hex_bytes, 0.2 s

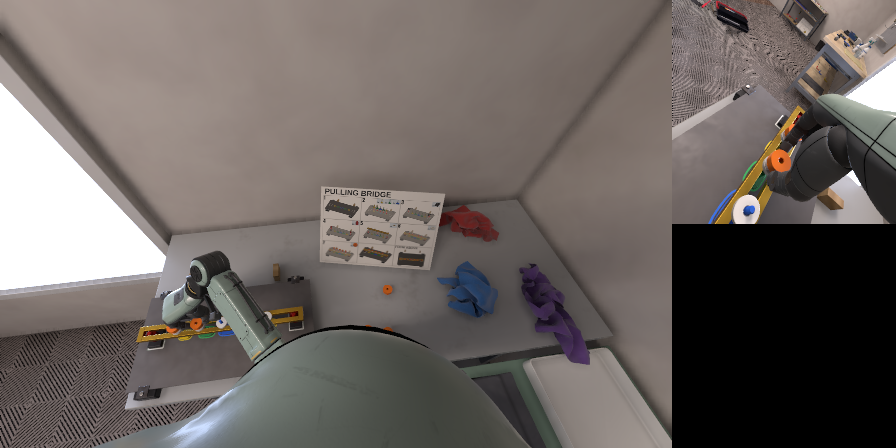R -409 818 262, 0 100 0, -96 0 -29, 17, tips 20 31 149, 20 82 150, 8 52 89, -13 48 80. Base. Head 10 53. Camera 948, 0 80 61, 100 0 0

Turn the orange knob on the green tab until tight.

800800800800800800DEC8017DB80980E7F1801800800800800800800800800800800800
